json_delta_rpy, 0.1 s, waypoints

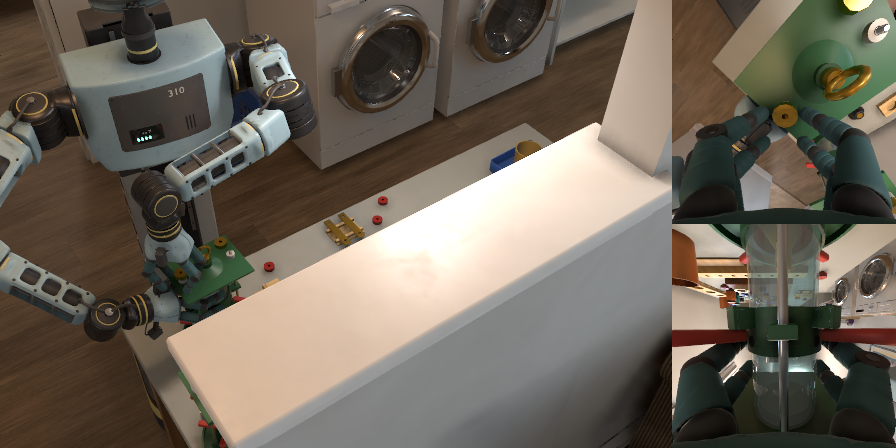R 414 -32 155, -16 95 -27, -99 -17 0, 70, tips 19 -42 131, 19 44 131, -19 39 131, -19 -39 131. L 437 -90 241, 0 0 -100, 55 84 0, 31, tips 19 24 131, 19 -24 131, -19 -23 131, -19 23 131. Base. Camera 1428 -197 1343, -64 29 -71, 42 91 -2

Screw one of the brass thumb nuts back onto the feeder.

{"right": {"position": {"x": -0.4, "y": -0.2, "z": 0.4}, "rotation": {"roll": 0.5, "pitch": 0.3, "yaw": 0.2}, "grip": 0.48, "thumb": {"thumb_x": -0.2, "thumb_y": 11.7, "thumb_z": -1.2}, "index": {"index_x": 3.0, "index_y": -17.0, "index_z": -1.0}, "middle": {"middle_x": 4.0, "middle_y": -15.0, "middle_z": -2.0}, "ring": {"ring_x": 4.0, "ring_y": 14.0, "ring_z": -1.0}}, "left": {"position": {"x": 1.3, "y": 5.8, "z": -0.3}, "rotation": {"roll": 0.1, "pitch": 0.0, "yaw": 15.9}, "grip": 0.21, "thumb": {"thumb_x": 0.0, "thumb_y": -3.9, "thumb_z": 0.0}, "index": {"index_x": 0.0, "index_y": 4.0, "index_z": 0.0}, "middle": {"middle_x": 0.0, "middle_y": 4.3, "middle_z": 0.0}, "ring": {"ring_x": 0.0, "ring_y": -4.3, "ring_z": 0.0}}, "base": {"forward": -0.1, "left": 0.4, "turn_left": 0.0}}
